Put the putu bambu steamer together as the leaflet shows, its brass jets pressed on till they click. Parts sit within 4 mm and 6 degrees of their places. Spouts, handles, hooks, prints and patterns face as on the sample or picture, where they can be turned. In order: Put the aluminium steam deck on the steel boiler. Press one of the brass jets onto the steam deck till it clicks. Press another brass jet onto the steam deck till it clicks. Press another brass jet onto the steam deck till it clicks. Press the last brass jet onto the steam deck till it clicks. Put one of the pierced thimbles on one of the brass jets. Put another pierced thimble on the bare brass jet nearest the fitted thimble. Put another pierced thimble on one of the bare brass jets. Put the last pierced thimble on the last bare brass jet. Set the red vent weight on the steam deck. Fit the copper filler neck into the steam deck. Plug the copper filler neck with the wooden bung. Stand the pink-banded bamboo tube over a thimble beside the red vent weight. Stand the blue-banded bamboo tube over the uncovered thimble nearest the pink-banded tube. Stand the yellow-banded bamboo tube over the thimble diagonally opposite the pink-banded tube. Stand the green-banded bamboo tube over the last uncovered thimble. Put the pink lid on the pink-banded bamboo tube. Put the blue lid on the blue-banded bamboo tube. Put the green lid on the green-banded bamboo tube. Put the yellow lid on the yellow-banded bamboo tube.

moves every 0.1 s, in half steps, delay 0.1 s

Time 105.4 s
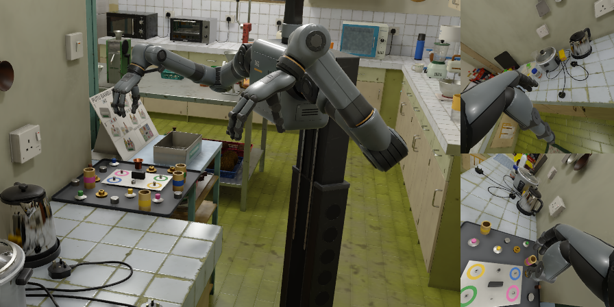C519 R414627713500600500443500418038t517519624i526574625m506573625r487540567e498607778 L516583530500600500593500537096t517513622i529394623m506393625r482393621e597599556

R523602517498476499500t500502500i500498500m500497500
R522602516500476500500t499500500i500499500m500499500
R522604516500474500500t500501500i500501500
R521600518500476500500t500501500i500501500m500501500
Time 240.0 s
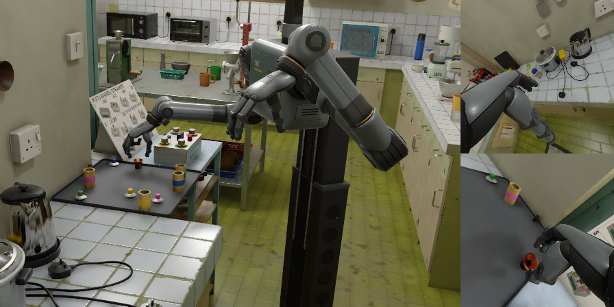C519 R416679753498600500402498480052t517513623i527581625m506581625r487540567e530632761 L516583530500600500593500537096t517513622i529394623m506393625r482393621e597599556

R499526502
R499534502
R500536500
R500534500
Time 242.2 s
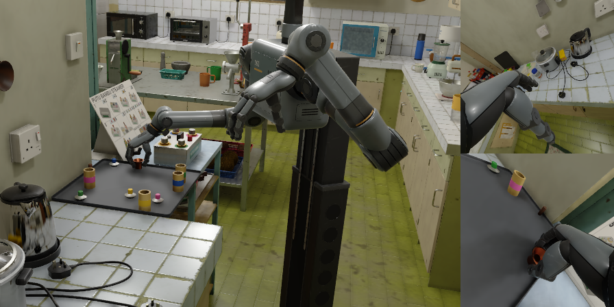C519 R416689753498600499402498481024t517524623i525565625m506564625r487540567e529634759 L516583530500600500593500537096t517513622i529394623m506393625r482393621e597599556

Rt500501500i500499500m500499499
Rt500508498i500497499m500497498r500500499
Rt501516496i500494498m500494497r500500497
R500498500t501519495i499491497m500491496
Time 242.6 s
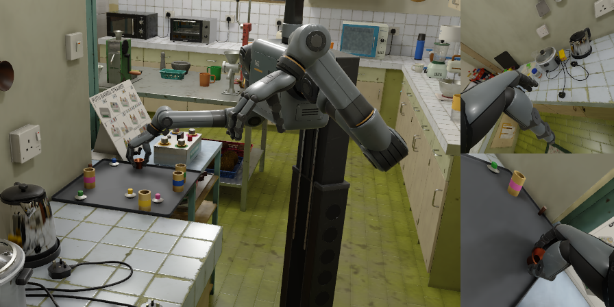C519 R416689753498600500402498481021t517525624i525563625m506562625r487540566e529634759 L516583530500600500593500537096t517513622i529394623m506393625r482393621e597599556

R500478500t502517495r500500497
R499454502t502518495i499490497m500490496r500500497
R506430511500498500500r500500497
R516416524500494500500r500500497
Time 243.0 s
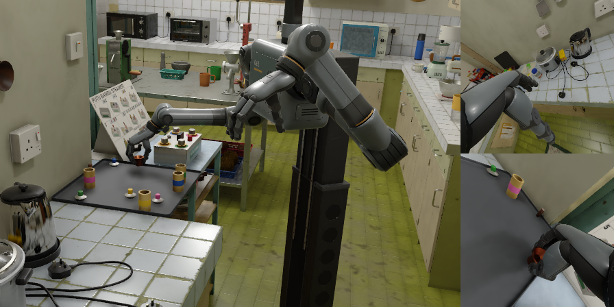C519 R416685753498600500402498480018t517528623i525563625m506562625r487540563e530633760 L515583530500600500593500537096t517513622i529394623m506393625r482393621e597599556

R529418545500488500500
R540428563498482499500r500501497
R547440577499478497500e533452545
R550448582501476498500
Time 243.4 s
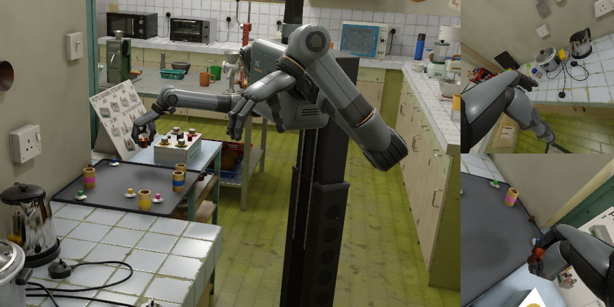C519 R422668762498600500404498472018t517527623i525563625m506562625r487540559e535625769 L516583530500600500593500537096t517513622i529394623m506393625r482393621e597599556

R552458586500474500500r500501498
R556470587500474500500
R556484587500476500500
R550498580500476500500
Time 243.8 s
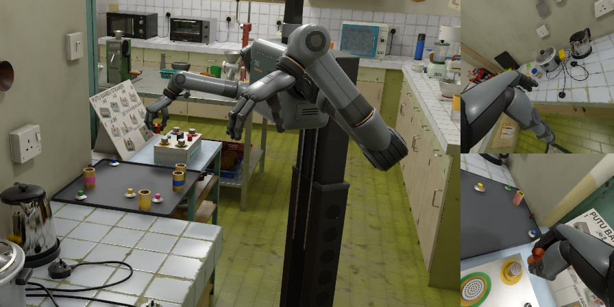C519 R434658781498600500411498454018t517527623i525563625m506562625r487542557e542616777 L516583530500600500593500537096t517513622i529394623m506393625r482393621e597599556

R538512564500482500500
R526522542501488498500
R516526524501492498500
R506524511
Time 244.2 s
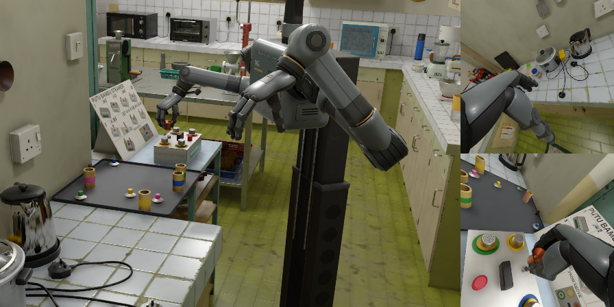C519 R442661795498600500418498442018t517527623i525563625m506562625r487542556e543612778 L516583530500600500593500537096t517513622i529394623m506393625r482393621e597599556

R503518503
R502512501
hold
hold
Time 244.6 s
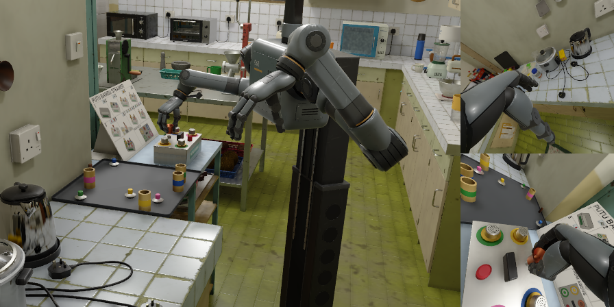C519 R443665796498600500419498441018t517527623i525563625m506562625r487542556e543613778 L516583530500600500593500537096t517513622i529394623m506393625r482393621e597599556

hold
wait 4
R500502500497500501500
R500506500496500505500
R499508502495500507500
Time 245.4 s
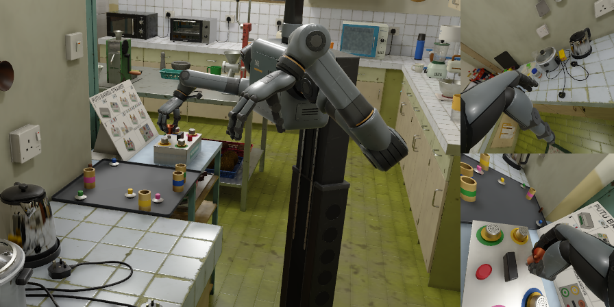C519 R443665796498600499419498441018t517527623i525563625m506562625r487542556e543613778 L516583530500600500593500537096t517513622i529394623m506393625r482393621e597599556

R499510502
R500510500
R501510498
R501510498
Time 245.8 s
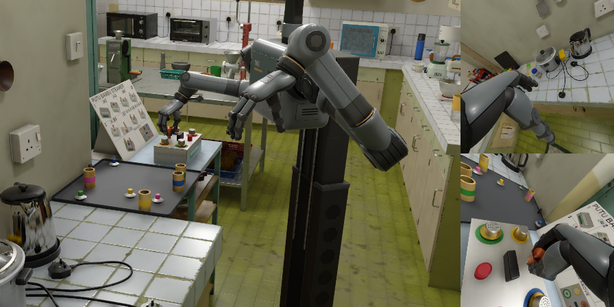C519 R443667797495600497419494441018t517527623i525563625m506562625r487542556e542615777 L516583530500600500593500537096t517513622i529394623m506393625r482393621e597599556

R498508499t503517496i499490497r500501500
R498508499499500502500
R500510500
R500508500
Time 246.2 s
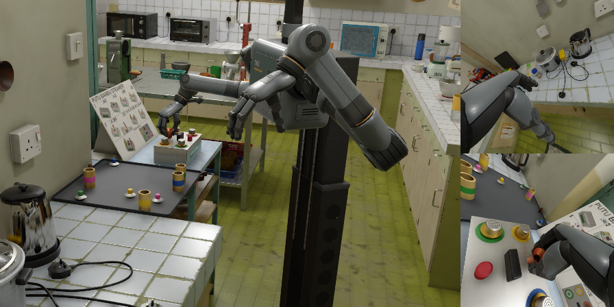C519 R443670796495600497419494441018t517527623i525563625m506561625r486543556e542616776 L516583530500600500593500537096t517513622i529394623m506393625r482393621e597599556

R500502500
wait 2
Rt501509498i500495498m500495498
Rt499500500i500499500m500499500
Rt500499500i500501500m500501500
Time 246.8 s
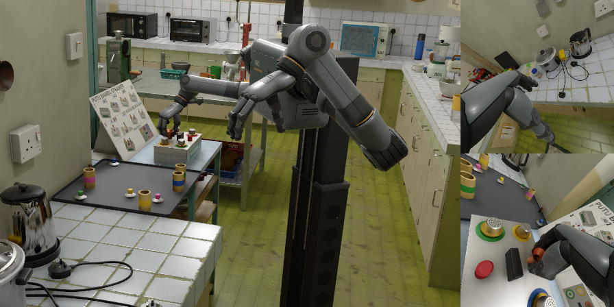C519 R443670796494600497419493441019t518527623i525563625m506561625r486543556e542616776 L516583530500600500593500537096t517513622i529394623m506393625r482393621e597599556

R500502500t500498500i500502500m500502500
Rt500498500i500502500m500502500
Rt500498500i500503500m500503500
Rt500493500i501509500m500511500r500499504
